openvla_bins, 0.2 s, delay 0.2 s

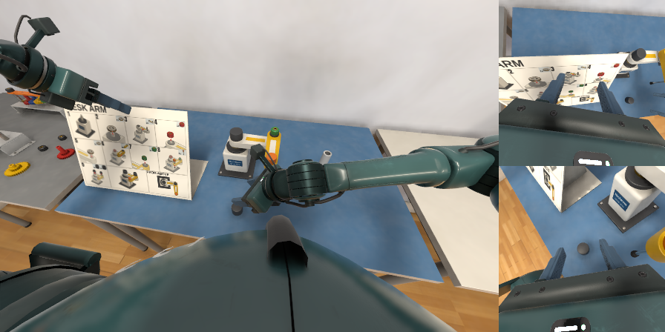R -14 71 460, -54 22 81, 56 -63 54, 64. L -336 -151 415, 26 9 96, 91 32 -28, 61. Base. Head 9 49. Camera 531, 0 -65 -76

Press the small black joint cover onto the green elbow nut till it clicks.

126 136 139 128 128 125 148 128 128 128 128 128 128 142 128 128 128 128 128
